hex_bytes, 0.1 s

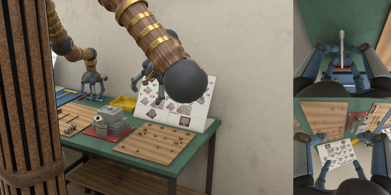R 27 487 1369, -16 82 55, -23 -57 78, 129, tips 0 -75 179, 74 0 179, 0 74 179, -74 0 179. L -342 798 2044, 0 100 0, 27 0 -96, 37, tips 0 28 179, 29 0 179, 0 -29 179, -29 0 179. Base. Camera 807, 0 36 93, 100 0 0

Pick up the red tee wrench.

800800800800800800562800800800800800800800800800800800800800800800800800800DB48007E08007EA80080380081D800816800803800800800
